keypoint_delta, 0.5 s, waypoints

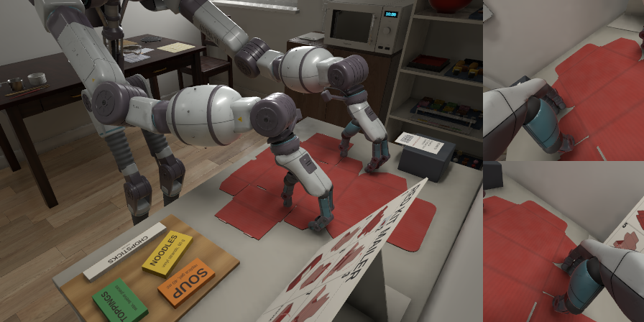R 135 538 605, -12 99 10, 73 16 -66, 63, tips 21 18 153, 30 102 155, 6 99 154. L 331 535 824, -12 99 10, -73 -15 67, 62, tips 21 -17 153, 30 -101 155, 6 -98 154. Base. Camera 565, -1 54 84, 100 2 0

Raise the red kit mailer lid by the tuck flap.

R449499546497498499491501506t500500500i501495500m500500500 L448499545500499501493501507t500500500i500503500m500500500 B500500500
